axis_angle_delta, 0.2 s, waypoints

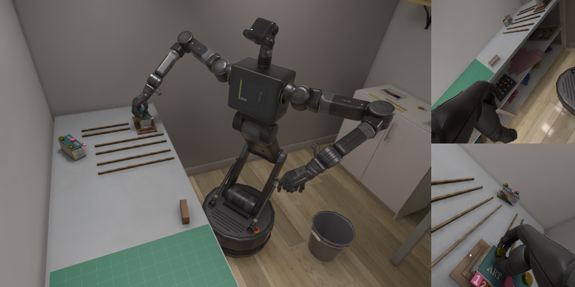R 300 -582 919, 0 0 -100, 93 -37 0, 17, tips 14 31 124, 24 63 125, 6 62 126, -10 43 56, -22 42 51. L 327 377 967, 0 0 -100, -64 77 0, 52, tips 15 -1 124, 15 -93 125, 6 -44 74, -9 -40 66, -21 -39 60. Base. Camera 1196 577 1811, -66 -45 -61, -60 80 6

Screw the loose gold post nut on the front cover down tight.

right position: 0.0 0.0 0.0; rotation: 0.01 0.01 -1.00 12.3; gripper: 0.2; thumb: 0.2 1.2 -0.4; index: -0.1 -0.6 -0.2; middle: -0.1 -0.7 -0.3; ring: 0.0 0.0 0.0; little: 0.1 0.0 0.0
left position: 0.0 0.0 0.0; gripper: 5.2; thumb: 0.0 0.0 0.0; middle: 0.0 0.0 0.0; ring: 0.0 0.0 0.0; little: 0.0 0.0 0.0
base: 0.0 0.0 0.0
